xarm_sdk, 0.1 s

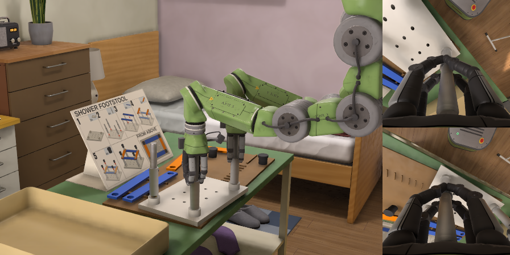R 438 -185 134, 0 1 -100, -24 97 1, 0, tips 20 -3 144, 18 6 146, -18 5 146, -18 -4 146. L 516 45 135, 0 0 -100, -52 85 0, 0, tips 20 0 145, 18 -9 147, -18 -4 143, -18 5 144. Base. Camera 141 1481 741, 25 -93 -29, -97 -26 1
right.set_servo_cartesian([438.0, -184.5, 133.5, 179.4, 0.4, -166.2])
right.set_gripper_position(0)
right.move_thumb(19.9, -3.5, 144.4)
right.move_index(18.4, 5.8, 145.8)
right.move_middle(-18.4, 5.0, 146.4)
right.move_ring(-18.4, -4.3, 145.8)
left.set_servo_cartesian([515.9, 45.0, 135.1, 180.0, 0.1, -148.7])
left.set_gripper_position(0)
left.move_thumb(20.5, -0.4, 144.5)
left.move_index(18.4, -8.8, 146.7)
left.move_middle(-18.4, -3.7, 142.7)
left.move_ring(-18.4, 5.3, 144.2)
base.move(0.0, 0.0, 0.0)

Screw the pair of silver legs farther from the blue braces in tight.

right.set_servo_cartesian([436.4, -186.3, 131.8, 179.6, -0.2, -171.7])
right.move_thumb(18.5, 24.5, 124.5)
right.move_index(18.4, -37.3, 110.9)
right.move_middle(-18.4, -39.6, 109.6)
right.move_ring(-18.4, 37.7, 110.8)
left.set_servo_cartesian([516.1, 46.3, 135.4, 179.9, 0.1, -148.2])
left.set_gripper_position(2)
left.move_thumb(17.9, -28.1, 123.7)
left.move_index(18.4, 36.7, 110.7)
left.move_middle(-18.4, 30.2, 116.6)
left.move_ring(-18.4, -32.2, 115.0)
base.move(0.0, 0.1, 0.0)
